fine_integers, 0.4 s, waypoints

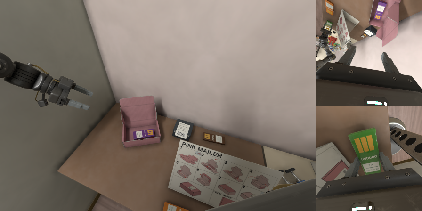R 27 -357 41, 8 12 -99, -77 63 2, 57. L 591 187 438, -3 -74 -67, 100 -4 1, 75. Base. Camera 129 -18 824, 68 -15 -72, -22 -98 0
2747,-35711,4128,-12890,27228,1176,5682,59098,18708,43812,17625,16911,-7821,7523,0,0,0

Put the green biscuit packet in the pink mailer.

11893,-24732,9812,-14721,24999,3651,5328,59120,18761,43785,17621,16908,-7829,7523,2,0,4
